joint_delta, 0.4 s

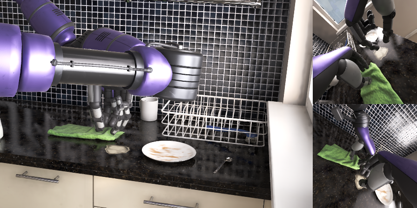R joints 85 6 -91 103 -133 74 -111, 634 196 112, 0 1 -100, 84 54 1, 24, tips 26 57 218, 41 107 219, 11 107 219, -17 71 116, -37 68 104. L joints -56 135 27 111 89 -11 15, 706 334 37, -1 0 -100, -70 71 1, 42, tips 27 -48 218, 41 -116 219, 11 -116 219, -17 -70 115, -37 -68 104. Torso joints 507. Camera -12 -1170 614, 52 81 -27, 85 -53 4

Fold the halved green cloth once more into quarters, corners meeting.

R500500500501500501501500t500500500r500500500l501500500 L511492506505524486476498t500500500i500501500m500501500r500500501l501500500
